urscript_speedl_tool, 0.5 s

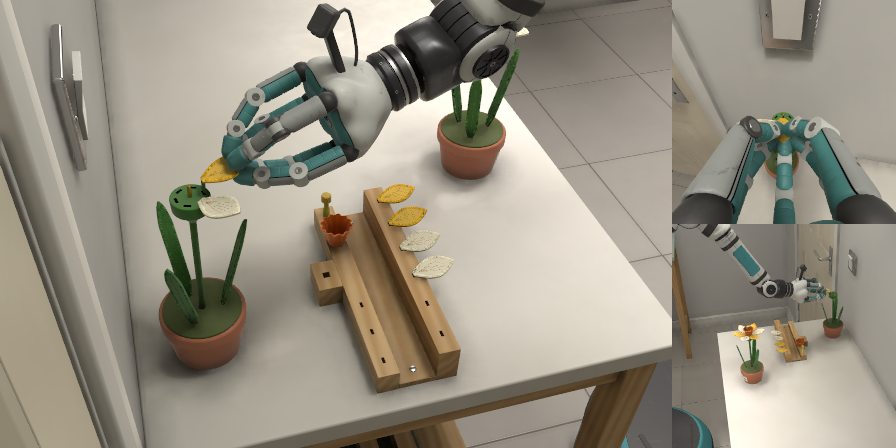R -88 469 596, -86 29 -41, -5 76 65, 4, tips 0 -13 146, 12 -4 145, 8 10 146, -2 4 145, -10 -3 148. Base. Camera 704, 0 68 74, 100 0 0

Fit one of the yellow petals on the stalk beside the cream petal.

speedl(in_tool([-0.014, 0.019, 0.010, 0.00, 0.00, -0.01]), a=5)
rq_move(255)
set_thumb([0.000, 0.000, 0.000])
set_index([0.000, 0.000, 0.000])
set_middle([0.000, 0.000, 0.000])
set_ring([0.000, 0.000, 0.000])
set_little([0.000, 0.000, 0.000])
set_base([0.000, 0.000, 0.000])
